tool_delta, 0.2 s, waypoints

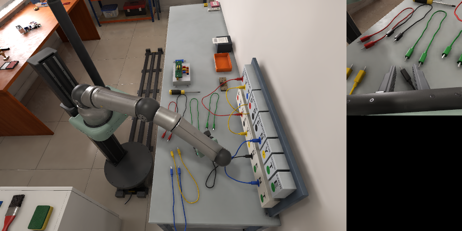R 36 874 505, -41 57 71, 86 0 51, 33. Base. Camera 1710, -8 79 61, 99 10 0

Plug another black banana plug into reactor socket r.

R488502511500500500500 B500500500
